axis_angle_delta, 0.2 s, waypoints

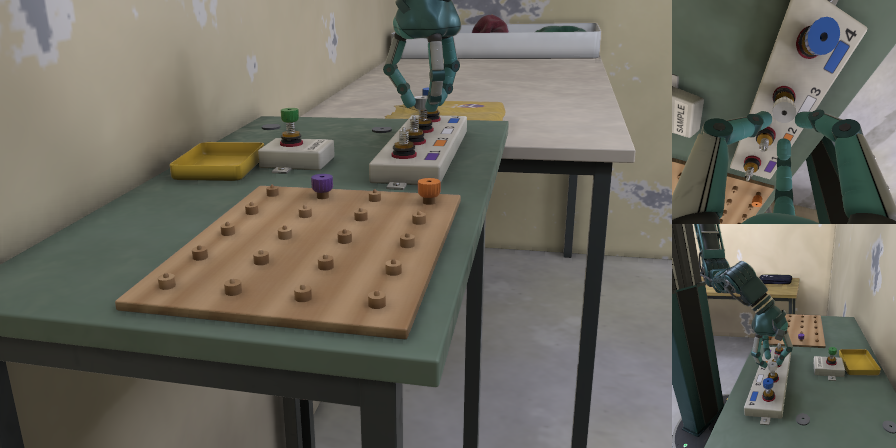R 454 -207 84, 0 0 -100, -97 -23 0, 33, tips 0 -25 152, 21 12 152, -22 13 152. Base. Camera -71 785 292, 54 -77 -34, -82 -57 -4

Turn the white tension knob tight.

position: 0.0 0.0 0.0; gripper: 3.4; thumb: 0.0 0.0 0.0; index: 0.1 0.1 0.0; middle: 0.0 0.0 0.0
base: 0.0 0.0 0.0
